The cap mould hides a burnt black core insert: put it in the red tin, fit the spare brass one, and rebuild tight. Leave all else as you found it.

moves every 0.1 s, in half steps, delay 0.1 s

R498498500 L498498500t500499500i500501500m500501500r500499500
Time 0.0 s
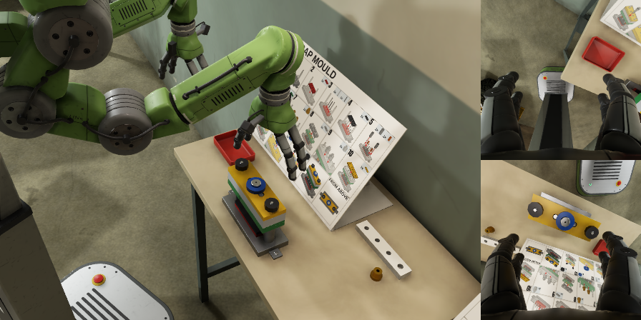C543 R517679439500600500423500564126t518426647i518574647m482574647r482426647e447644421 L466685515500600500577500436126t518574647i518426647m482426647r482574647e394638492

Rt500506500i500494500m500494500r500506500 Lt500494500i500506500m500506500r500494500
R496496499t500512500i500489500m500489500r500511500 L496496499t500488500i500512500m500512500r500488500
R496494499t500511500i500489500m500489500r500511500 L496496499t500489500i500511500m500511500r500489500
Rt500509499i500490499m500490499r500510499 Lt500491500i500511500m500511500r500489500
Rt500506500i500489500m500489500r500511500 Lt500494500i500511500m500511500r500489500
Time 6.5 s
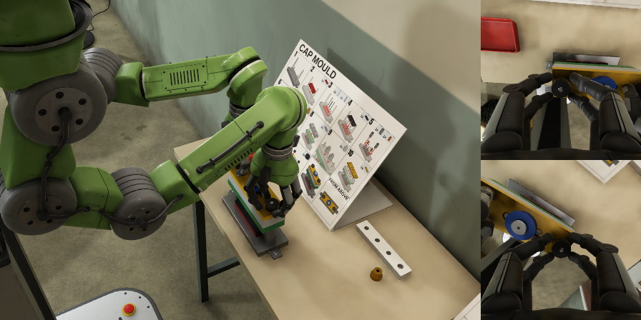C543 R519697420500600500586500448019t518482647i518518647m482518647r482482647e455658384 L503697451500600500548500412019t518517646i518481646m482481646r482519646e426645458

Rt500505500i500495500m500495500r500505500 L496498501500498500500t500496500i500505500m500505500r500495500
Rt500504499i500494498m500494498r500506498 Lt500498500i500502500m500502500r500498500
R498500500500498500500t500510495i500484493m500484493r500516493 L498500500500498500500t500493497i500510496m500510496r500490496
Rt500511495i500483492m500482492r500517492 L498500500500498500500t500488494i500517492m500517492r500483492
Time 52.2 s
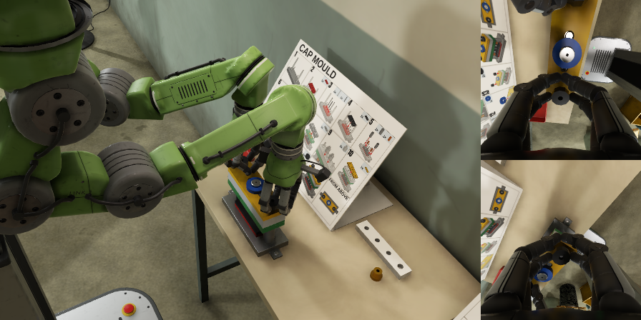C543 R523694418499600500456499410000t518494646i518507646m482522647r482478646e455643384 L505694447500600500417500445000t518506646i518493646m482478646r482522646e433655456

R496478501i500496499 L498478500
R498476500 L498476500
R498468498500510500500i500496498 L496468501500508498500
R501464494500524500500e511510504 L491464506500522500500
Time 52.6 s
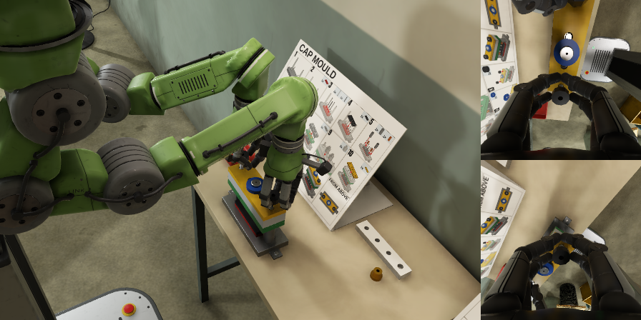C543 R523688418500600500453500412000t518494646i518507646m482522647r482478646e455640384 L505688447500600500415500447000t518506646i518493646m482478646r482522646e433652456

R513488477500550500500 L476480522500546500500e478474511
R530522459500574500500 L459502539500570500500
R538550447500588500500 L444522555500584500500e439492521
R539568444500592498500 L438536563500588502500e429498523
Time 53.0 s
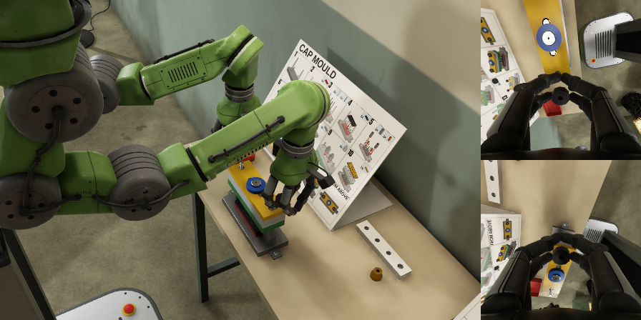C543 R529692410499600500416499446000t518494646i518507646m482522647r482478646e459647383 L497688455501600500400501492000t518506646i518493646m482478646r482522646e424649460

R533580454500596498500 L437550561500592502500
R523588466500598498500 L444564555500594502500
R514582481500596498500 L460576541500594500500
R506574490500592498500 L471584527502594500500
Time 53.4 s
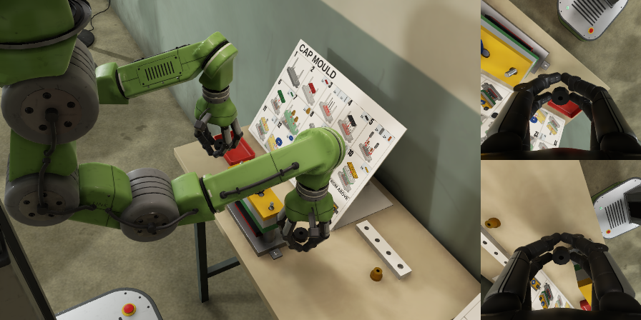C543 R535710402499600500401499516000t518494646i518507646m482522647r482478646e462659382 L486702467500600499419501559000t518506646i518493646m482478646r482522646e410653463

R501558496500586498500 L483580514502590500500
R498542498500576498500 L493570504500588500500
R496522501500548498500 L496554501500584500500
L498538500502574498500
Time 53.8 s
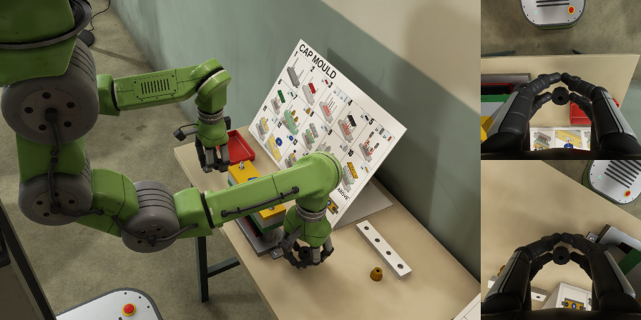C543 R535720401500600500423500564000t518494646i518507646m482522647r482478646e461664381 L484717468499600499474500596000t518506646i518493646m482478646r482522646e407656463

L498520500502544498500
hold
hold
hold
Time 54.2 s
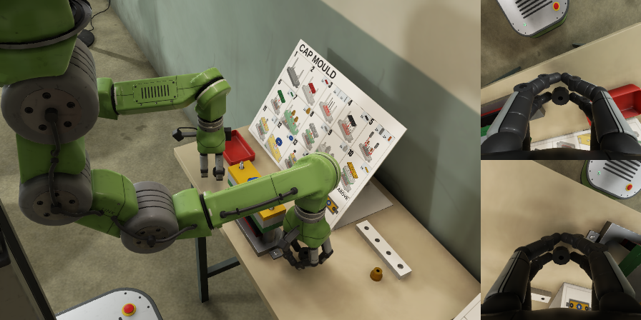C543 R535720401500600500424500565000t518494646i518507646m482522647r482478646e461664381 L484720468500600500493500600000t518506646i518493646m482478646r482522646e407657463

L498498498500500500500
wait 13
Ri500497499
hold
hold
hold
hold
hold
R498510500 L498508500
R498520500 L498520500
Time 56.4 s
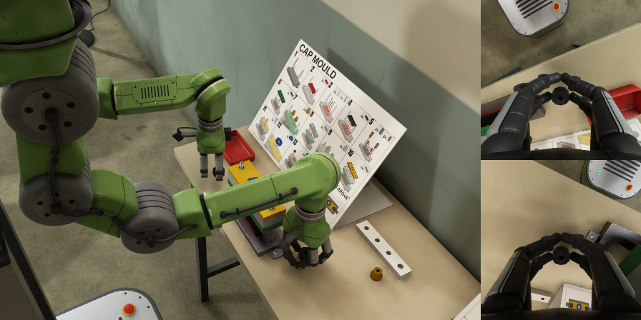C543 R535721401500600500424500564000t518494646i518507646m482522647r482478646e461664381 L484721468500600500493500600000t518506646i518493646m482478646r482522646e407657463

R498524500 L498526500
R498524500500500500500 L498524500
R498520500 L498518498
R498514498t500502499 L498514498
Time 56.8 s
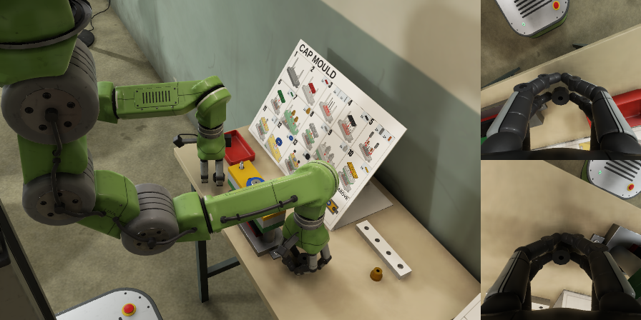C543 R535726402500600500424500565000t518494646i518507646m482522647r482478646e461665382 L484726468500600500493500600000t518506646i518493646m482478646r482522646e407659463

Rt500496500i500503500m500498499r500501500 Lt500504500i500497499m500502499r500498499
Rt500485501i500513501m500502500r500497500 L496502501500498500500t500514501i500487501m500498500r500502500
R498498500500498500500t500479500i500520500m500505500r500495500 Lt500520500i500481501m500495500r500505500
Rt500483500i500518500m500505500r500495500 Lt500516500i500483501m500495500r500506500
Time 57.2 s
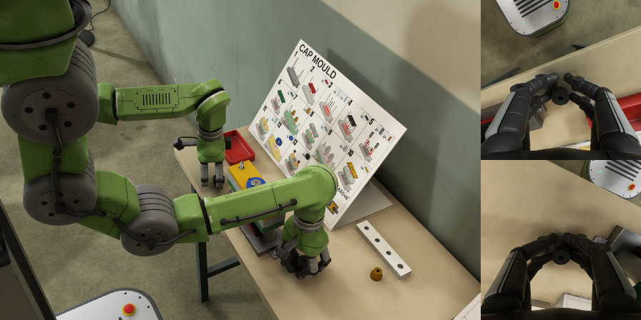C543 R535727401500600500423500564021t518481647i518517647m482524647r482476646e461666381 L484727468500600500492500600020t518519647i518483647m482476646r482524646e407659463

Ri500511500
Lr500502500
Rt500500501i500501500
Rt500501500
R498496500 L498496500
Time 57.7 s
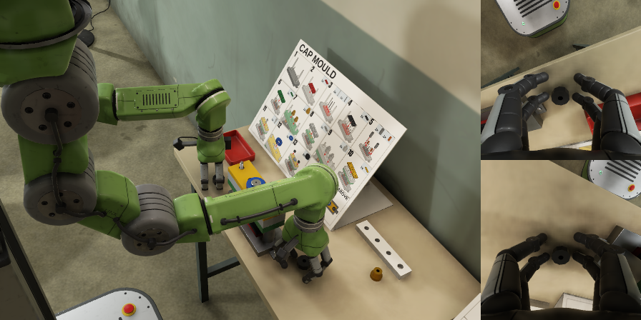C543 R535727402500600500423500564039t518472647i518528647m482527646r482472646e461666381 L484727468500600500492500600038t518527646i518473647m482472646r482528646e407659463

R498480500 L498480500500504500500
R498462498 L498458498500510500500t500503500i500497500m500497500r500503500
R497448495 L498436498500526500500t500509500i500491500m500492500r500508500
R494442491 L500418498500542500500t500514500i500486500m500487500r500514500
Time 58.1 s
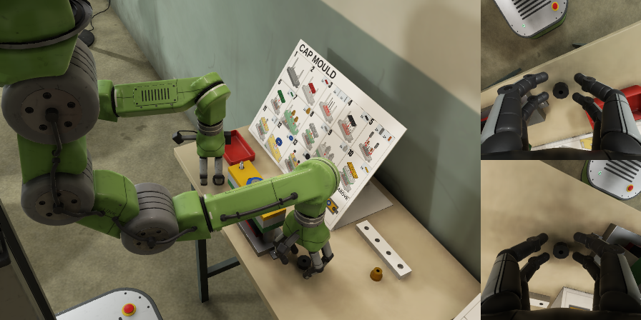C543 R535720401500600500423500564039t518473647i518528647m482527646r482472646e461664381 L484719468500600500502500600045t518531646i518470647m482470646r482530646e407657463

R493440487 L508402490500552500500t500512500i500487500m500487500r500513500
R495440487 L519396473500556500500r500508500
R493442487 L538412451500558502500t500503500m500496500
R495440487t500502500i500497500m500497500r500503500 L556436428500558502500
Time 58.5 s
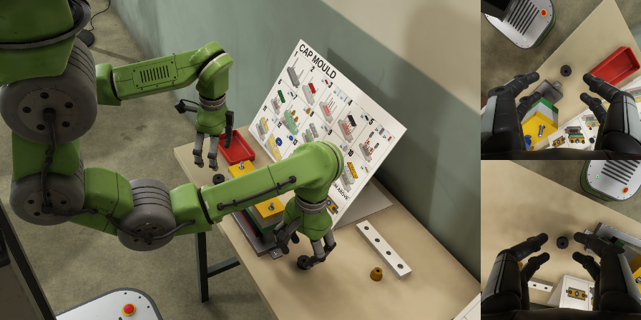C543 R534707398500600500423500564039t518473647i518528647m482527646r482472646e460660381 L489698462500600500542499591069t518542646i518458647m482457647r482542646e412647462

R495442487t500503499i500495499m500495499r500505499e508484500 L567460414498558500500e575458476
R495442487t500510497i500485496m500485496r500515496 L572478407498558500500
R496448489t500502500i500497500m500497500r500503500 L570490409500554500500
R494456491t500507499i500491498m500491498r500509498 L564504417500550498500
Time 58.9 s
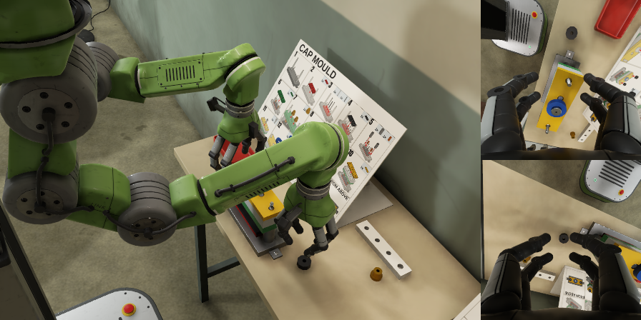C543 R533695395500600500423500564022t518480645i518518644m482518644r482482644e461656380 L504693443499600501576501564070t518543647i518457647m482457647r482542646e430639455

R495474495t500496502i500506502m500507502r500493502 L540532446497540497500
L515558476497528497500
Ri500507502r500493502e496486499 L503558493497514497500
L498544502t500497500i500503500m500503500r500497500
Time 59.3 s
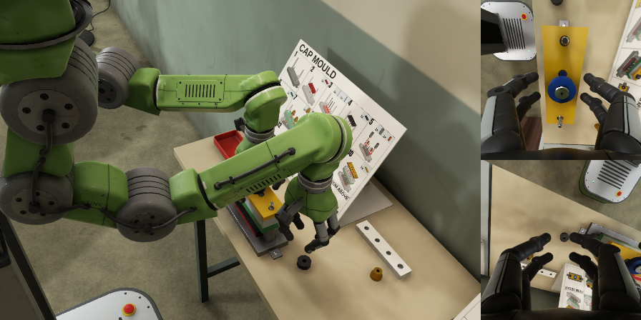C543 R533692395500600500423500564031t518476647i518523646m482523646r482476646e461653380 L511703435499600500589501545070t518543647i518457647m482457647r482542646e436641452

R496498501t500499500 L497522503500500498500t500495500i500505500m500505500r500495500
Lt500495500m500505500
L498500500t500495500i500505500m500505500r500495500
Lt500495500i500505500m500505500r500495500
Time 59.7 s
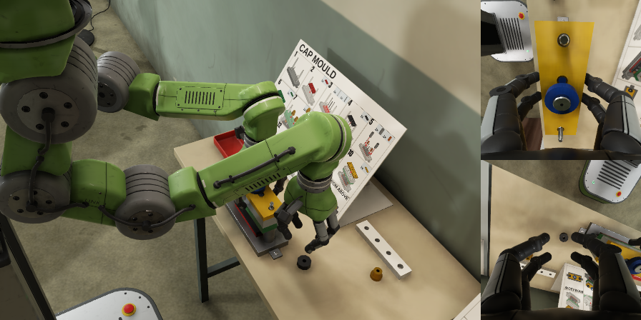C543 R533692395500600500423500564033t518476647i518524647m482524646r482476647e461653380 L510706435500600500589500545059t518537647i518462647m482462647r482538646e435643452

Lt500495500i500505500m500505500r500495500
Lt500501500i500505500m500505500r500495500
Lt500501500i500505500m500505500r500501500
Lt500492498i500510498m500510498r500490498
L498498500t500477494i500529491m500529491r500470491
